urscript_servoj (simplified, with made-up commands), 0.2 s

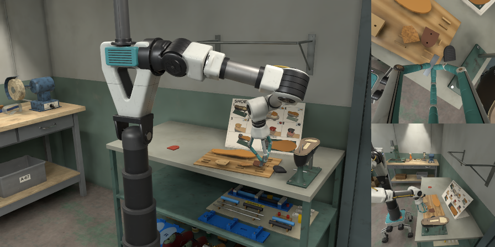R joints 27 77 -53 107 -124 55 -54, 455 -406 883, 34 -5 -94, 0 -100 5, 4, tips 0 -14 199, 4 4 199, -4 4 199. Torso joints 506. Base. Camera -1046 -797 1501, 85 45 -27, 46 -88 -3
servoj([0.4771, 1.3523, -0.9271, 1.8720, -2.1694, 0.9559, -0.9472])
rq_move(248)
set_thumb([0.000, -0.014, 0.199])
set_index([0.004, 0.004, 0.199])
set_middle([-0.004, 0.004, 0.199])
set_torso([0.506])
set_base([0.000, 0.000, 0.0000])

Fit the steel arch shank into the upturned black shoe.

servoj([0.4685, 1.3862, -0.9086, 2.0268, -2.4472, 1.0392, -0.7140])
set_thumb([0.000, -0.003, 0.195])
set_index([-0.010, -0.005, 0.192])
set_middle([0.010, -0.006, 0.192])
